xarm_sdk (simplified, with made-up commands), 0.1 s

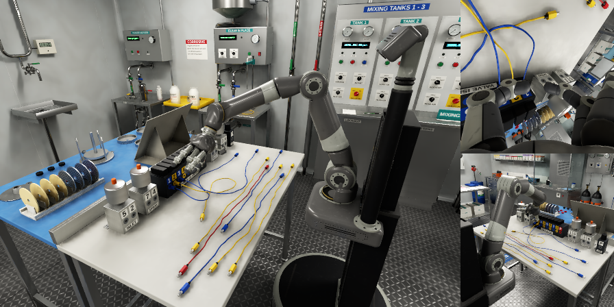R 631 275 136, 20 57 -79, -20 82 54, 24, tips 0 -25 158, 30 125 157, 0 22 160, -30 124 157. Base. Camera 48 1048 668, 41 -81 -42, -90 -45 -2
arm.set_servo_cartesian([631.0, 275.0, 136.2, 146.0, 16.5, -176.9])
arm.set_gripper_position(132)
arm.move_thumb(0.0, -24.7, 157.8)
arm.move_index(30.3, 124.9, 156.7)
arm.move_middle(0.0, 22.2, 160.0)
arm.move_ring(-30.3, 124.4, 156.8)
base.move(0.0, 0.0, 0.0)

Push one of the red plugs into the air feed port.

arm.set_servo_cartesian([604.9, 312.9, 146.9, 149.4, 19.2, -167.3])
arm.set_gripper_position(133)
arm.move_thumb(0.0, -24.3, 158.1)
arm.move_index(30.3, 124.7, 157.4)
arm.move_middle(0.0, 21.8, 160.1)
arm.move_ring(-30.3, 124.5, 156.7)
base.move(0.2, 0.0, 0.0)
